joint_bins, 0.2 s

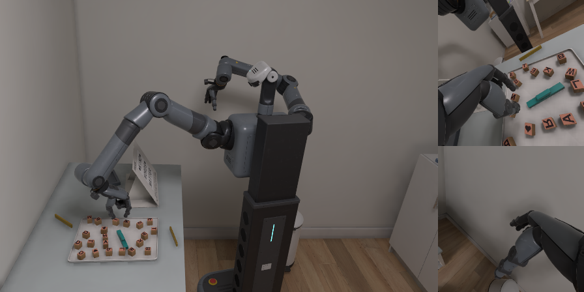R joints 103 38 -63 93 -107 95 -106, 498 85 331, 0 0 -100, 100 0 0, 96, tips 17 -13 122, 29 106 123, 6 107 125, -18 107 121. L joints 18 129 -128 85 6 81 -14, -37 612 85, 0 0 -100, -20 98 0, 16, tips 17 -24 123, 25 -69 125, 6 -44 75, -13 -41 66. Torso joints 627. Base. Camera -1255 694 959, 85 -32 -42, -32 -94 8

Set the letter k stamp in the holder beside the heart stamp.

128 127 128 127 128 128 128 255 128 128 128 128 128 128 128 128 128 128 128 128 87 110 109 147 195 135 110 44 128 128 128 128 128 128 128 128 128 128 128 128 127 128 128 128
